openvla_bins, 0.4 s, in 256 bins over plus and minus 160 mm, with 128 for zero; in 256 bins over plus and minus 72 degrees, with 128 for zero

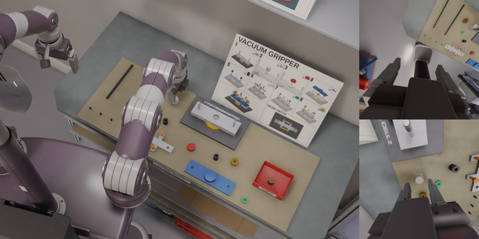R -16 -101 1819, -3 47 88, -49 76 -43, 46. L -385 -177 1503, -2 46 89, 97 23 -9, 94. Base. Camera 1627, 3 -47 -88

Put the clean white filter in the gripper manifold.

127 131 133 128 128 128 124 128 128 128 128 128 128 255 128 128 128
